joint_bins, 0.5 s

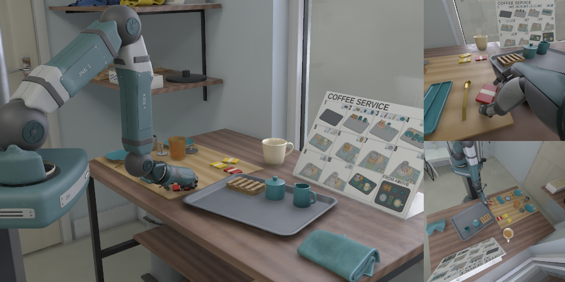R joints -51 50 132 -57 57, 341 412 21, -10 68 -73, 99 16 1, 41, tips 17 8 125, 15 85 125, 6 44 74. Torso joints 623. Base. Camera 508 -963 586, -5 96 -29, 100 4 -2

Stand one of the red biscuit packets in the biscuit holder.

128 128 128 128 128 57 128 132 128 128 122 128 128 128 128 128 128 128 128
